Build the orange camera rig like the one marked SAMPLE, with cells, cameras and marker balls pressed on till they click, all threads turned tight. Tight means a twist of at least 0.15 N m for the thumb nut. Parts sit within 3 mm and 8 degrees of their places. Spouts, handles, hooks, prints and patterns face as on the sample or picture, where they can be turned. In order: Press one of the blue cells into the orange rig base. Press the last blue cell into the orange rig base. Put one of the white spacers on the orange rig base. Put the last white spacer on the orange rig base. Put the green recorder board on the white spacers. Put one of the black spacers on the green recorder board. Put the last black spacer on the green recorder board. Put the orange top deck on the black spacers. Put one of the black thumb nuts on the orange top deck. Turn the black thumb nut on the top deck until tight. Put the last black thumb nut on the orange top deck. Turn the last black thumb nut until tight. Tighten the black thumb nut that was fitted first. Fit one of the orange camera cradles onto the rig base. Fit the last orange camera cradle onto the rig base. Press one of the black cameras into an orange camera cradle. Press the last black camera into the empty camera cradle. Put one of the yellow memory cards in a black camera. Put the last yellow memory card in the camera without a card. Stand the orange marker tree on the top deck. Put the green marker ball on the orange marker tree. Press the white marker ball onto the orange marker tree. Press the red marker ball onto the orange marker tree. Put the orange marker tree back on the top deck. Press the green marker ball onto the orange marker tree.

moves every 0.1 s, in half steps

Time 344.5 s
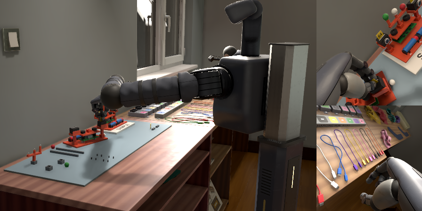C512 R595586797508600502490499600013t515527624i515566626m507544574r490540566l478539560e658565733 L435611692494600508574510434000t515458624i524446625m506447625r490458556l478458551e461566591

L498502500t500502500i500499500m500499500
L498502500t500502500i500497500m500497500
L500502498t500503500i500496500m500496500
L500500500t500505500i500494500m500494500r500501502l500501501
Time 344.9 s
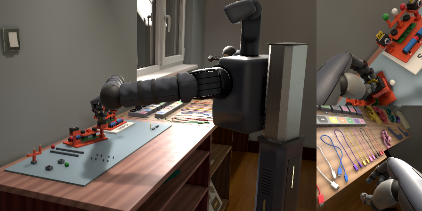C512 R594586798509600502490499600013t515527624i515566626m507544574r490540566l478539560e658565733 L435611692494600508574510434002t515461624i524443625m506444625r490458556l478458551e461566591

L500490500t500506500i500496500r501503503l500502504
L502478500r500501506l500501503
L509466507500496500500l501502504
L522456517500494500500r500500503l501501504e499476522
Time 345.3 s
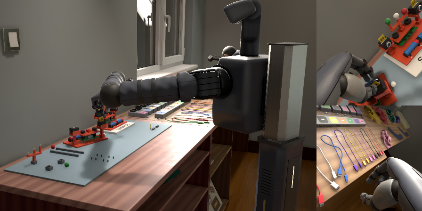C512 R594586797509600502490499600013t515527624i515566626m507544574r490540566l478539560e658565733 L436606693494600508576510435012t515467624i524439625m506440625r490459562l478461556e461565592

L544454536502488500500r500500502l501501504
L562458550502482500500r500500502
L580468565504476499500r500500502l500500502
L591476574504474499500r500500502
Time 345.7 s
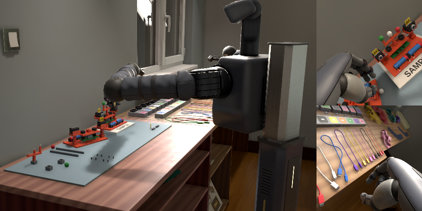C512 R594586798509600502490499600013t515527624i515566626m507544574r490540566l478539560e658565733 L448598703493599509583510445012t515467624i524439625m506440625r490460564l479461559e463562604

L593490577504474501500r500500502e537496606
L591506574504474501500e545496605
L586530570504474501500
L582550565504476501500
